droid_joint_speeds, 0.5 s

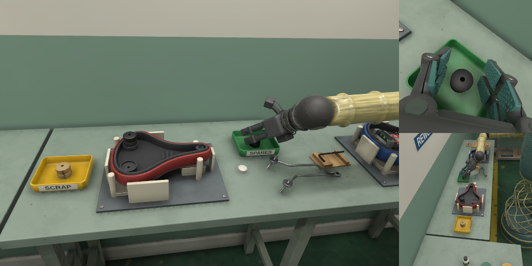R joints 74 42 91 126 30 72 75, 707 -22 38, 69 22 -69, 30 -95 -1, 56. Torso joints 595. Camera 87 383 511, 78 -27 -56, -30 -95 5

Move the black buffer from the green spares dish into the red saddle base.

[-0.01, 0.01, 0.00, 0.00, -0.02, -0.01, 0.01, 0.76, 0.000]
